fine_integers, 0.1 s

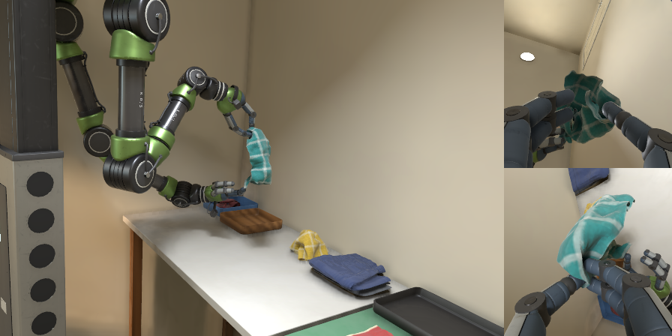R 485 -209 1203, 54 -20 -82, -76 29 -57, 0, tips 0 -8 146, 12 4 148, -12 4 147. L 497 -157 1003, -3 -93 36, 96 -13 -26, 31, tips 0 25 146, 12 -23 146, -12 -24 146. Base. Camera -501 -1237 1376, 69 70 -20, 72 -69 6
48548,-20882,120289,-15316,22285,-6997,0,0,-831,14625,1152,399,14817,-1151,394,14705,49707,-15708,100287,8442,10860,-16256,3129,0,2483,14560,1152,-2344,14640,-1152,-2368,14645,0,0,0

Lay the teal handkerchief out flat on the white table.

48545,-20901,120291,-15316,22283,-7001,0,0,1046,13645,1151,-1282,13946,-1152,-958,14041,49651,-17449,100713,8456,10865,-16248,3158,0,2467,14569,1151,-2346,14626,-1151,-2340,14663,-2,-21,0
